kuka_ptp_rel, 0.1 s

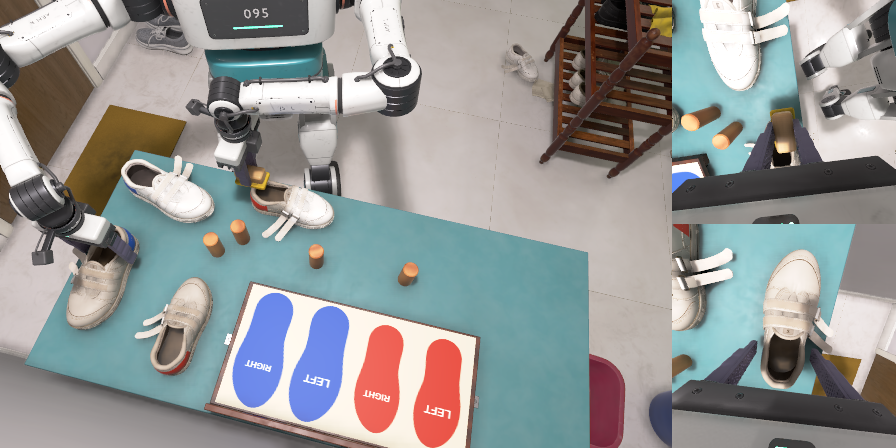R joints 90 60 -96 88 -90 84 -134, 495 -379 55, 0 0 -100, -32 -95 0, 98. L joints 95 3 -94 100 95 -85 -14, 345 -59 93, 0 0 -100, -94 35 0, 33. Torso joints 303. Base. Camera 875 59 961, -40 7 -91, 11 99 3

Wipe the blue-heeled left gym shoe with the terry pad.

R: PTP_REL {A1 -0.60, A2 -0.13, A3 -0.16, A4 -0.65, A5 -0.07, A6 -0.57, A7 -0.51}
R: GRIP(58.1)
L: PTP_REL {A1 -0.17, A2 2.58, A3 -0.10, A4 1.28, A5 -0.23, A6 -0.16, A7 -1.29}
L: GRIP(0.0)
